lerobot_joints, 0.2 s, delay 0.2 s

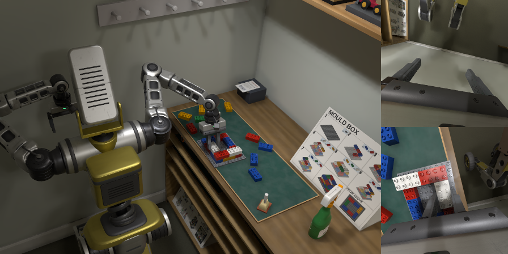R joints 106 13 93 131 71 64 45, 62 -490 62, -25 2 -97, 7 100 0, 31. L joints 108 31 -83 116 -69 97 -92, 333 73 175, 0 0 -100, 0 100 0, 110. Torso joints 240. Base. Camera -1031 236 1216, 68 -38 -63, -46 -89 3
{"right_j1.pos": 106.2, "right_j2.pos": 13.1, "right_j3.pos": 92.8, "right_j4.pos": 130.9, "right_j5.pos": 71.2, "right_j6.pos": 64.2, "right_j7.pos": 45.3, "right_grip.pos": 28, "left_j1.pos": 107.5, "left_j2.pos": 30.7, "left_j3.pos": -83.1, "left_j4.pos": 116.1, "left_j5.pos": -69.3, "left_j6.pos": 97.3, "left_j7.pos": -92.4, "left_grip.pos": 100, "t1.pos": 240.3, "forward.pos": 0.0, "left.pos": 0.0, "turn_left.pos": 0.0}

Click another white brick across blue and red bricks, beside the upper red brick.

{"right_j1.pos": 105.5, "right_j2.pos": 14.3, "right_j3.pos": 96.1, "right_j4.pos": 131.2, "right_j5.pos": 74.5, "right_j6.pos": 62.1, "right_j7.pos": 44.0, "right_grip.pos": 19, "left_j1.pos": 107.6, "left_j2.pos": 30.5, "left_j3.pos": -83.1, "left_j4.pos": 115.9, "left_j5.pos": -69.2, "left_j6.pos": 97.3, "left_j7.pos": -92.3, "left_grip.pos": 100, "t1.pos": 240.2, "forward.pos": 0.0, "left.pos": 0.0, "turn_left.pos": 0.0}
